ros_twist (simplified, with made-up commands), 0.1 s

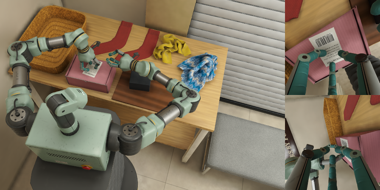R 557 -12 976, 34 90 -27, -67 3 -74, 18, tips 0 -17 147, 14 8 147, -15 9 147. L 515 95 926, 1 -11 -99, -8 -99 11, 36, tips 0 25 146, 23 -13 146, -22 -13 146. Base. Camera -284 -287 2128, 49 5 -87, 16 -99 4

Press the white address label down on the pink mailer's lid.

right_twist: {linear: {x: 0.000, y: 0.000, z: 0.000}, angular: {x: 0.00, y: 0.00, z: 0.00}}
right_gripper: {position: 0.018}
right_thumb: {thumb_x: 0.000, thumb_y: 0.000, thumb_z: 0.000}
right_index: {index_x: 0.000, index_y: 0.000, index_z: 0.000}
right_middle: {middle_x: 0.000, middle_y: 0.000, middle_z: 0.000}
left_twist: {linear: {x: 0.002, y: -0.002, z: -0.068}, angular: {x: 0.00, y: 0.00, z: 0.00}}
left_gripper: {position: 0.035}
left_thumb: {thumb_x: 0.000, thumb_y: 0.000, thumb_z: 0.000}
left_index: {index_x: 0.000, index_y: 0.000, index_z: 0.000}
left_middle: {middle_x: 0.000, middle_y: 0.000, middle_z: 0.000}
cmd_vel: {linear: {x: 0.000, y: 0.000}, angular: {z: 0.00}}
